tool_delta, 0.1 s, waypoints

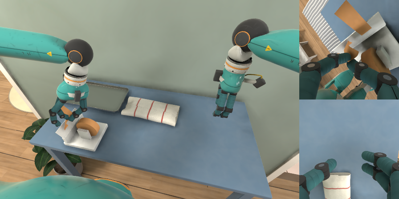R 231 381 362, -1 100 -2, -26 -3 -96, 41, tips 0 -30 145, 12 29 146, -12 29 147. L -271 416 343, -35 91 -21, 75 40 53, 9, tips 0 5 143, 12 -5 144, -12 -38 147. Base. Camera 539, 0 69 72, 100 0 0

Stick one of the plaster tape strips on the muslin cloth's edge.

R500499500500500500501t500500500i500500501m500500500 L498502496499500500498t500499499i500503499m500500500 B499500500
